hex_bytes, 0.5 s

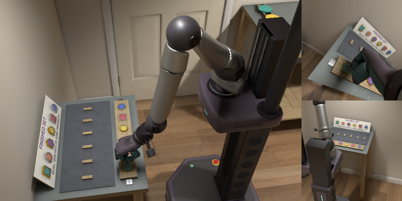R -105 1035 709, -2 100 -1, -100 -3 -10, 0, tips 21 44 80, 19 41 122, 6 44 74, -10 40 67, -23 38 60. Base. Camera 1917, -1 70 71, 100 1 0

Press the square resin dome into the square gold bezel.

8047FD805800800800FFF8008008007F1836809800800800800800800800800800800800800
